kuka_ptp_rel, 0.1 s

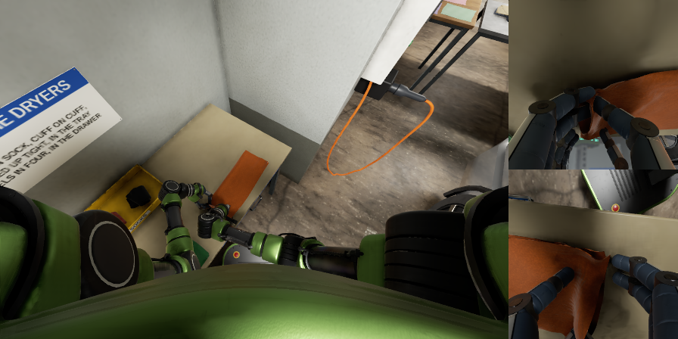R joints -70 9 69 -42 -82 -78, 296 153 845, 4 1 -100, -92 39 -3, 44, tips 0 -31 146, 12 30 146, -12 30 147. L joints 26 -8 86 49 -81 112, 369 238 851, -21 -33 -92, 76 -65 6, 0, tips 0 5 145, 12 -6 147, -12 -6 145. Torso joints 798. Base. Head 0 63. Camera 95 2 1784, 45 0 -89, 0 -100 0

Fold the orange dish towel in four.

R: PTP_REL {A1 0.13, A2 0.04, A3 -0.33, A4 0.25, A5 0.31, A6 0.18}
R: GRIP(44.4)
